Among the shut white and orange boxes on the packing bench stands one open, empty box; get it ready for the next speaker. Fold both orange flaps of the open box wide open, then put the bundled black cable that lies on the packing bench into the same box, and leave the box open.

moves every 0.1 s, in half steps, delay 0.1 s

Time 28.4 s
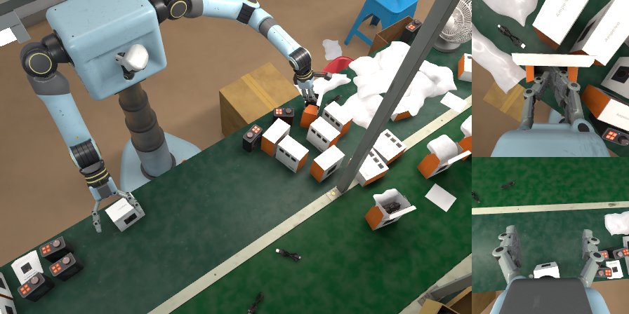C561 R409790351531574440415493447104e362811423 L576842503532594489468500405000e507784571

L498496500500500498534
L494484502
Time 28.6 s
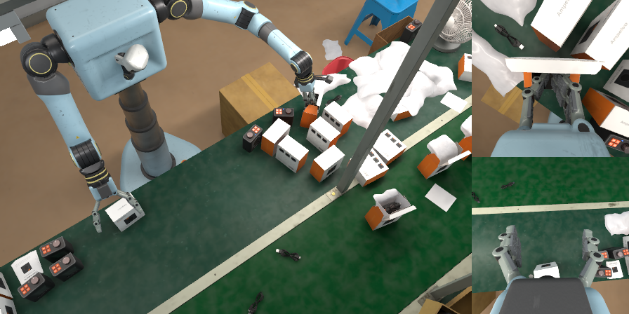C561 R409790350531574440415493447104e362811423 L576845502532594489468500405011e506787569

L492482502500500500528
L494486502
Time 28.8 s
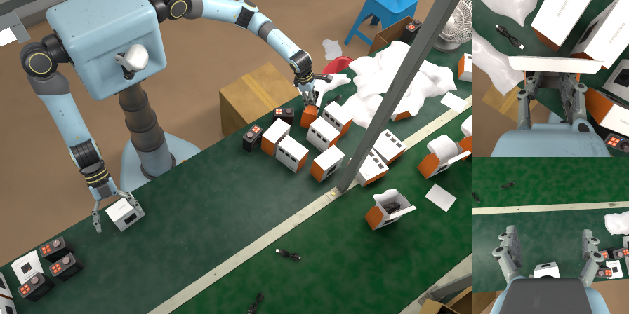C561 R409789351531574440415493447104e362811423 L576843502533594489468500405034e506786570

L498488502500500500528
hold
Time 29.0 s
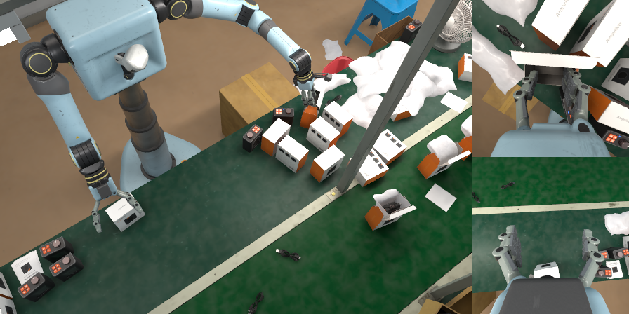C561 R409789351531574440415493447104e362811423 L575842503532594489468500405051e507784571

hold
hold
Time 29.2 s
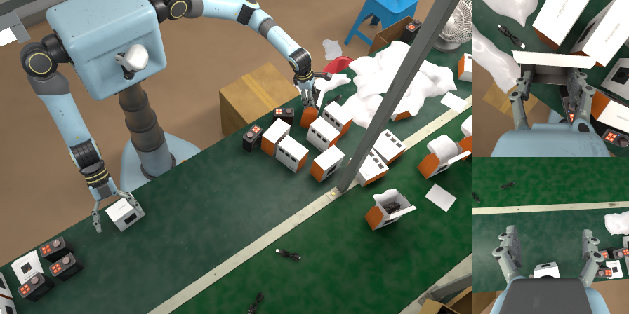C561 R409790351531574440415493447104e362811423 L575841503533594489468500405069e507783571

L498500500500500500518
hold
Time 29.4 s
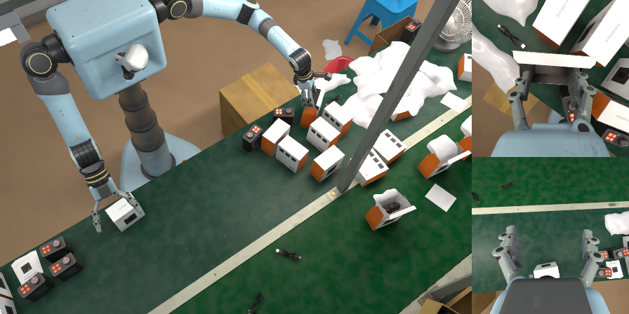C561 R409790351531574440415493447104e362811423 L575841503532594489469500405069e507783571

hold
L500498500
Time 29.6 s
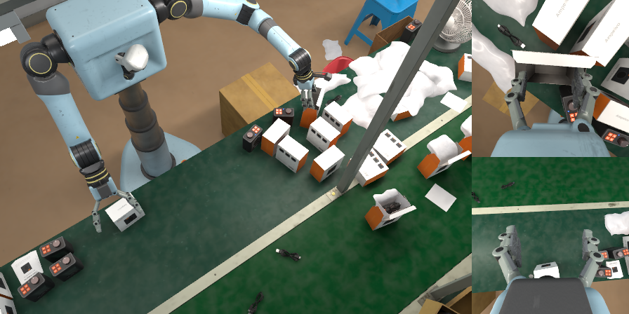C561 R409790351531574440415493447104e362811423 L575841503532594489469500405086e507784571

L500500500500500500517
L502502500
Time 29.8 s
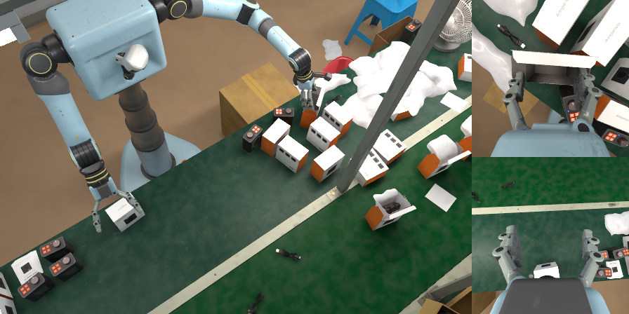C561 R409790351531574440415493447104e362811423 L575841503532594489468500405087e507784571

L502506500
L502510500
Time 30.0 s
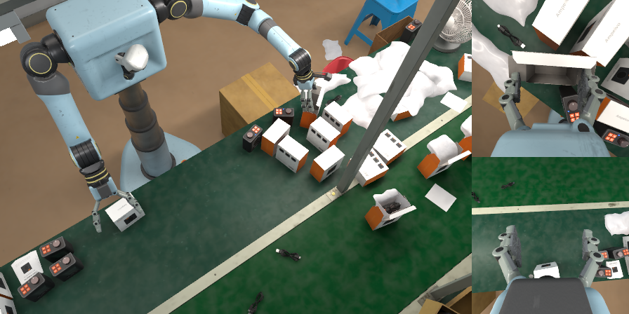C561 R409790351531574440415493447104e362811423 L575842503532594489468500405103e507784571

L504514498
L504514498
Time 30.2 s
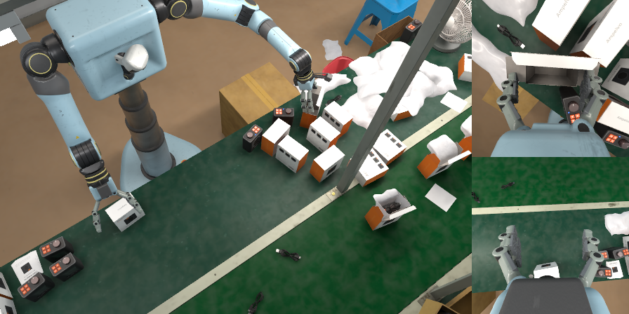C561 R409790351531574440415493447104e362811423 L575843503532594489469500405104e506785570

L502506500
L490466504
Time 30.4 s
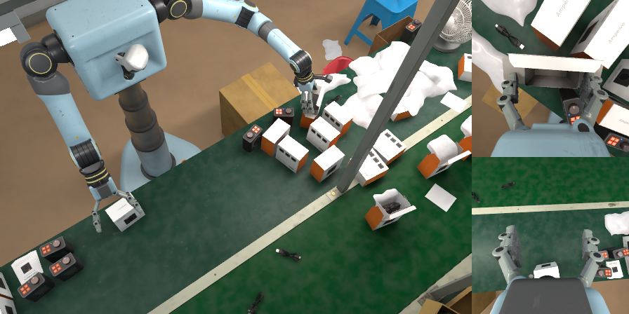C561 R409790351531574440415493447104e362811423 L576844502532594489468500405104e506786569

L478432507
L480442505
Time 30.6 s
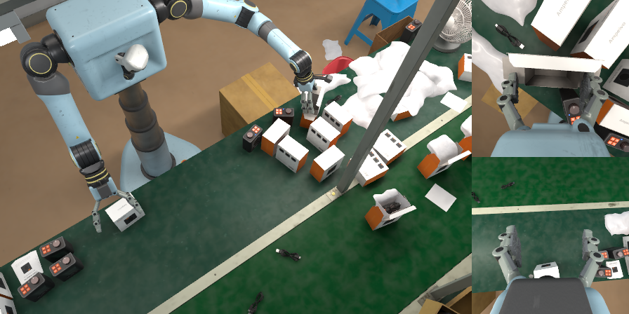C561 R409790350531574440415493447104e362811423 L575842503532594489469500405104e507784571

L490476502
hold
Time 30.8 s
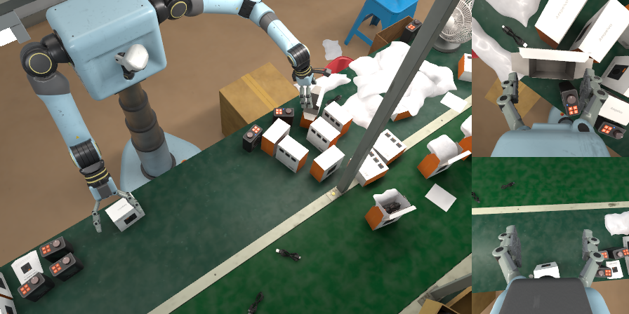C561 R409789351531574440415493447104e362811423 L573835504533594489469500405104e509777575

hold
hold
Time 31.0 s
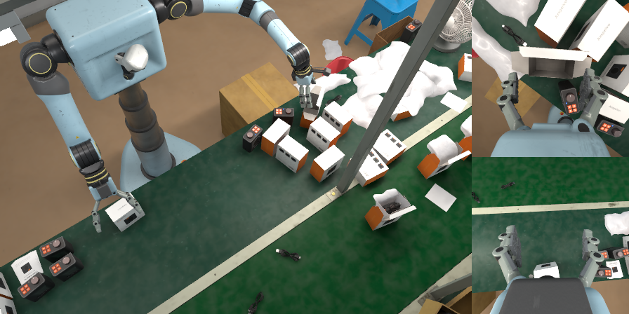C561 R409790350531574440415493447104e362811423 L573835503533594489469500405104e509776575

hold
L498498502
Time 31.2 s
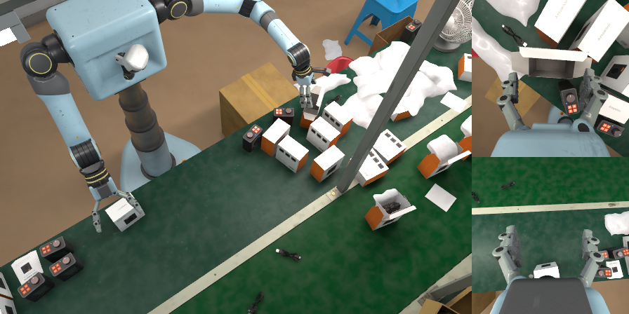C561 R409790351531574440415493447104e362811423 L573835503532594489469500405104e509776575

hold
hold
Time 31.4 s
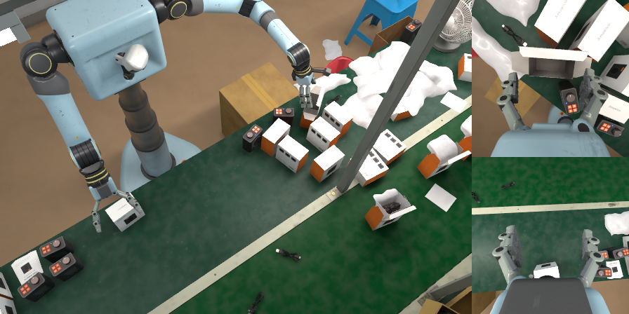C561 R409790351531574440415493447104e362811423 L573835503532594489469500405104e509776575

hold
L502476506496486502487
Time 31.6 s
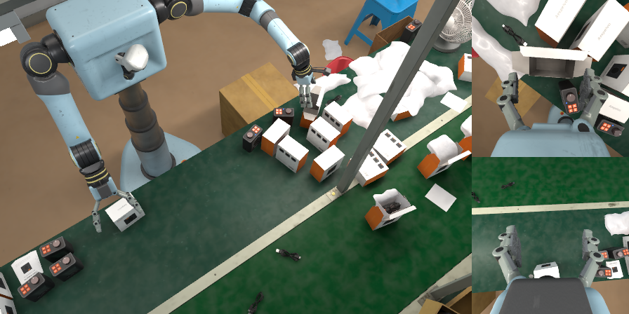C561 R409789351531574440415493447104e362811423 L573835504532594489469500405104e509776575

L506454512494470506474
L517452521492464508500
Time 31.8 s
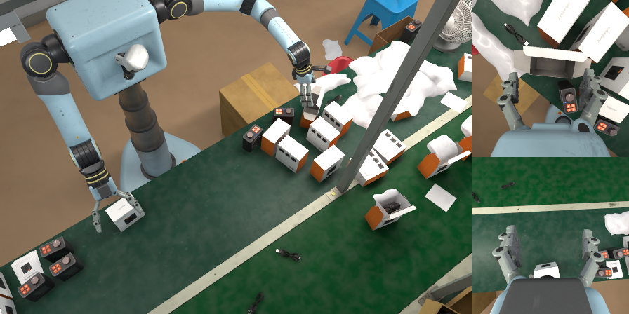C561 R409790351531574440415493447104e362811423 L573832504532594490475498403100e510774576

L531466527492462506470
L545478534492462506500
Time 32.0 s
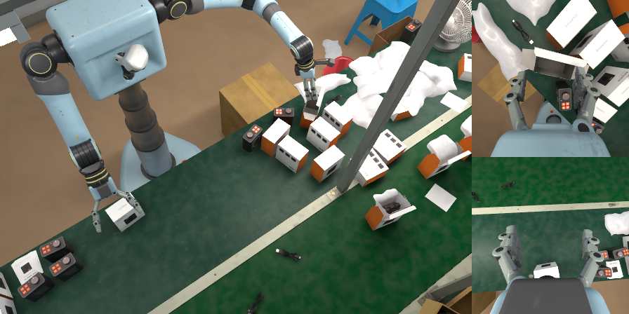C561 R409790351531574440415493447104e362811423 L575827507531595492488495401076e511769576

L553482536492464506483
L559486538494464506500
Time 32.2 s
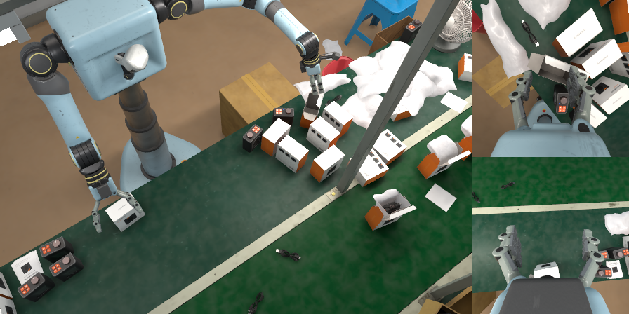C561 R409790351531574440415493447104e362811423 L580825510530595493502492400063e512767576

L562490542494462504482
L566492545494462504500
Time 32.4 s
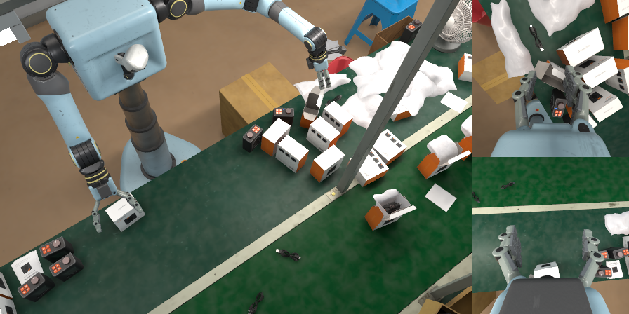C561 R409789351531574440415493447104e362811423 L587824514528596495515490402050e513769573

L570492549494464504500
L570492551494464504500
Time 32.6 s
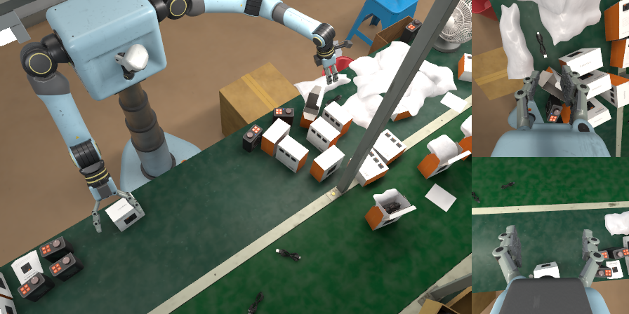C561 R409789351531574440415493447104e362811423 L594823519527596496529488405041e514771570

L568490551496464504500
L552490540498470502500
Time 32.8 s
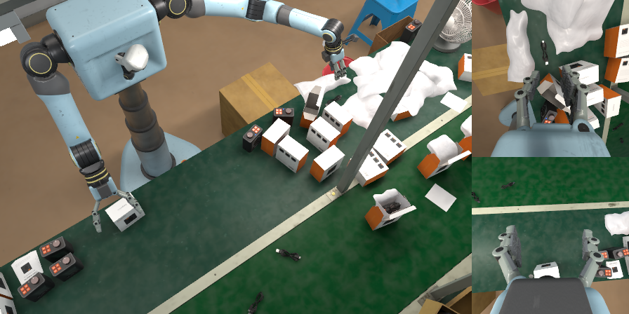C561 R409789351531574440415493447104e362811423 L601822524526597497541486410041e516773564

L533492527500480500500
L517494515
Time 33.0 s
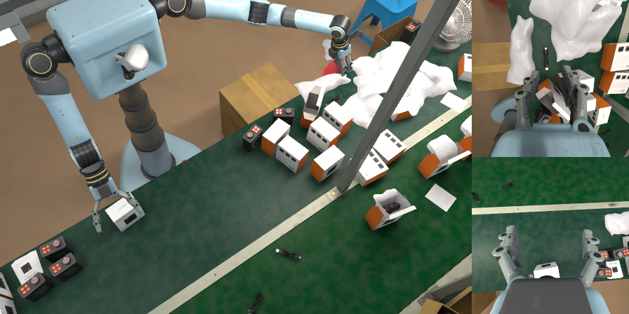C561 R409790350531574440415493447104e362811423 L606822527524597498550486414041e518773557

L506496506500498498500
hold
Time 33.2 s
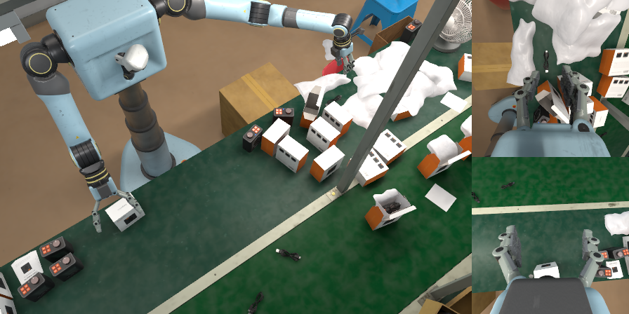C561 R409789351531574440415493447104e362811423 L608821528525597499552486416041e519772555

hold
hold
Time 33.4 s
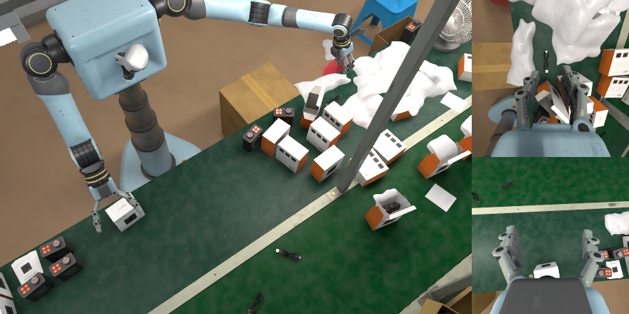C561 R409790351531574440415493447104e362811423 L608821529525597499552485416041e519772556

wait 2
L502500500
hold
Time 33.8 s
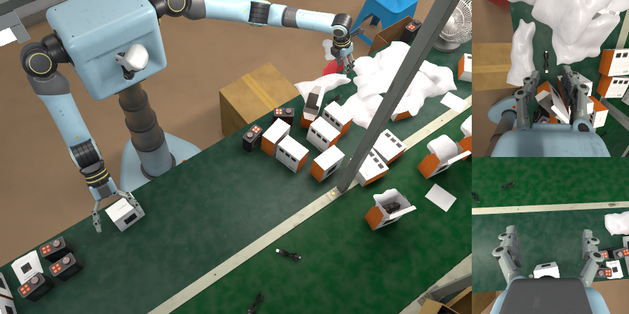C561 R409790351531574440415493447104e362811423 L608821529525597499552485416041e519772556

hold
hold
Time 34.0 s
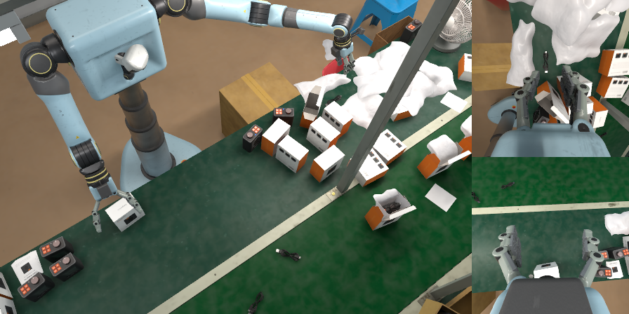C561 R409790351531574440415493447104e362811423 L608821528525597499552485416041e519772555

L498500500
R500508500e502508502 L498506500e500508498
R500520500e502522502 L498518500e502520498
R500534500e502536500 L500534500e502534498
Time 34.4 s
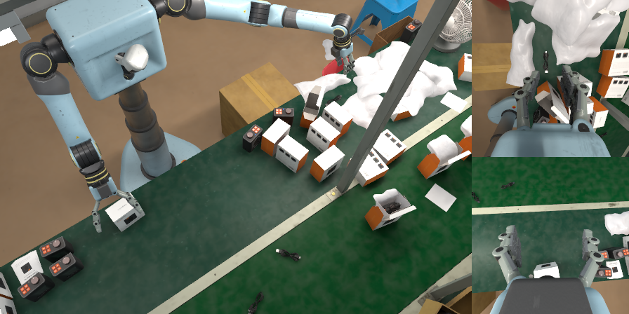C561 R409790351531574440415493447104e362812423 L608822528525597499551485416041e519773555

R500546500e500546502 L500546500e502544498
R498556500e498552506 L500554500500500500500e500548498
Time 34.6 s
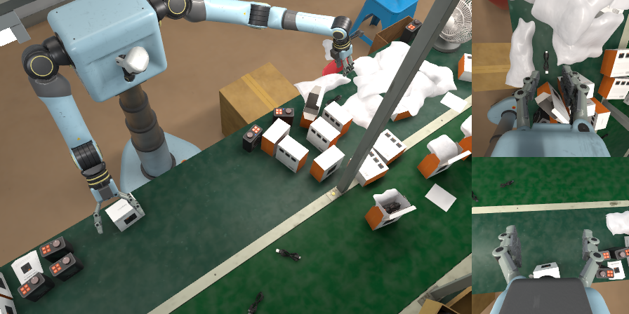C561 R409794351531574440415493447104e362815423 L608825528525597499552486416041e519776555

R498554500e498550504 L498552502e500548500
R498546500e502546500 L498546502e502544502
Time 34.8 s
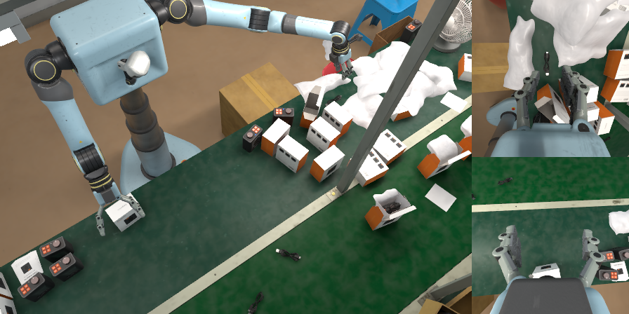C561 R409800350531574440415493447104e362821424 L608831528525597499552486416041e519781555

R500542500e504544498 L500540500500500500500e502542502
R500542502e504544498 L500540500e502542500
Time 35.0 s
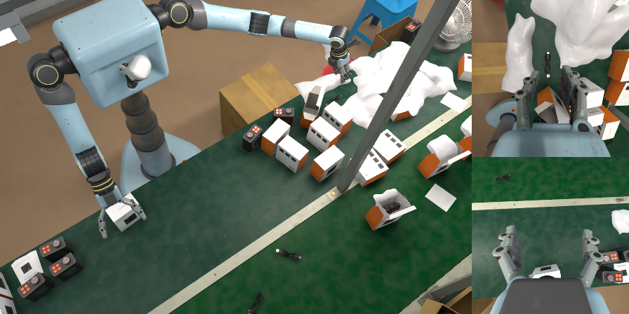C561 R409805350531574440415493447104e362826424 L608836529525597499552486416041e519786555

R498542500e504544496 L500540500e502542502
R498542500e502546496 L500542500e502542504
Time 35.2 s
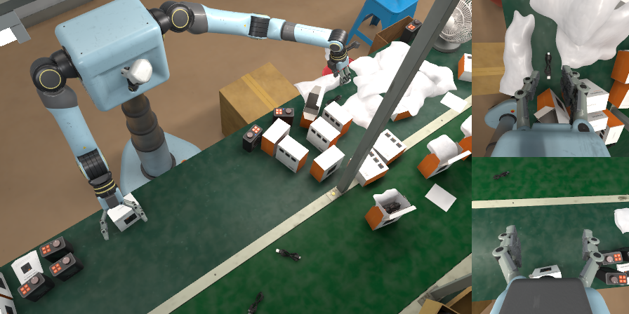C561 R409809351531574440415493447104e362830424 L608841528525597499552486416041e519790555

R498542500500500500500e502546496 L500542500e502542504
R500540500e504544496 L498542500e502542506
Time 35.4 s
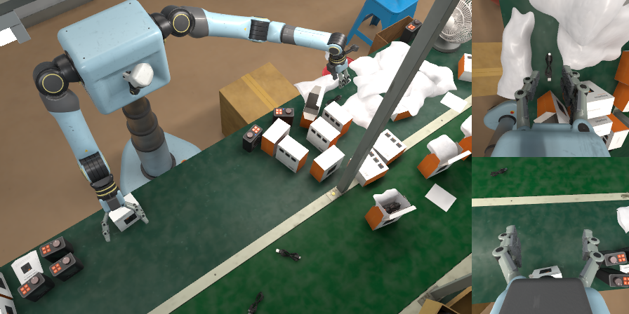C561 R409814351531574440415493447104e362835423 L608845528525597499552486416041e519795556

R500540500e504544496 L498540500e502540506
R500538500e504544496 L500538500e502540506
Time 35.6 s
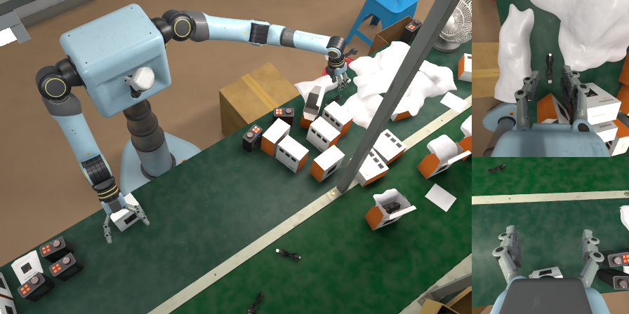C561 R409818350531574440415493447104e362840423 L608850528525597499552486416041e519799556

R498530500e506540490 L500528500e504536506
R498516502e506528490 L500516500e502524508
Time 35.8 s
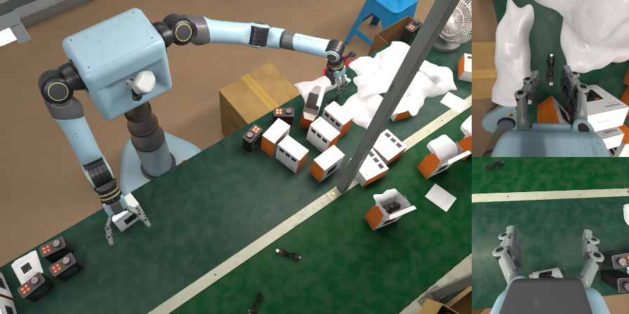C561 R409823350531574440415493447104e362844422 L608854528525597499552486415041e520803557

hold
hold
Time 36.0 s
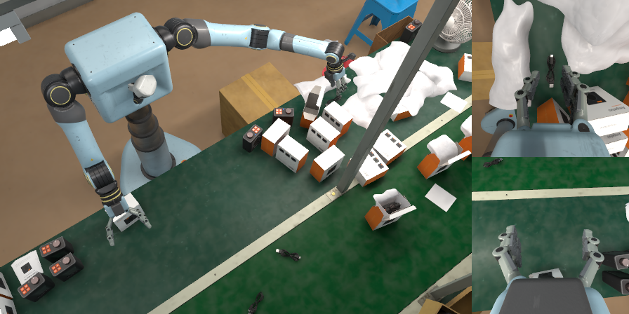C561 R409825351531574440415493447104e363848421 L608856528525597499552486416041e520806558

hold
R500502500500500500500
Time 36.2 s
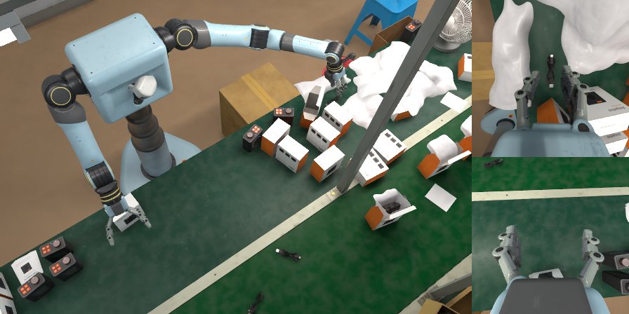C561 R409824351531574440415493447104e363848421 L608856528525597499552486416041e520806558

hold
L502514500
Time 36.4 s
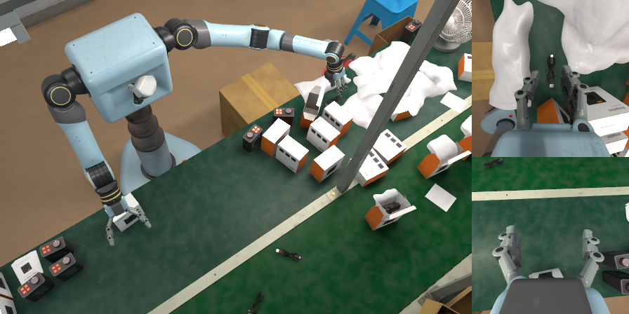C561 R409824351531574440415493447104e363848421 L608856528525597499552486416041e520806558

L510544496
L514566495
